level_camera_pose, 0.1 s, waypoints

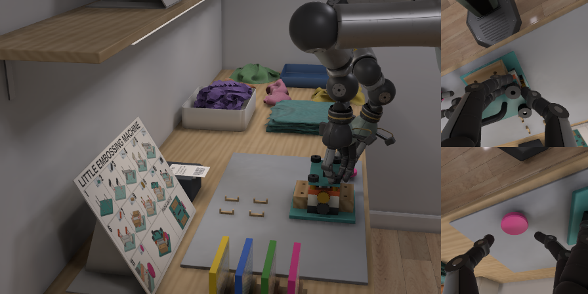R 379 697 1737, -30 94 17, -47 1 -88, 70, tips 0 -45 145, 23 103 129, 0 43 147, -23 101 131. L 290 633 1467, -1 100 0, -64 0 -77, 24, tips 0 19 144, 23 -11 145, 0 -22 147, -23 -94 136. Base. Camera 765, 0 35 94, 100 1 0
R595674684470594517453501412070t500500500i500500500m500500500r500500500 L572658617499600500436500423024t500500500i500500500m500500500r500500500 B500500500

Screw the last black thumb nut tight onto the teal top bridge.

R595674684470594516454500411070i500499500r500502498 L572658617499600500435500424010t500498499i500498500m500506499r500504503 B501501500
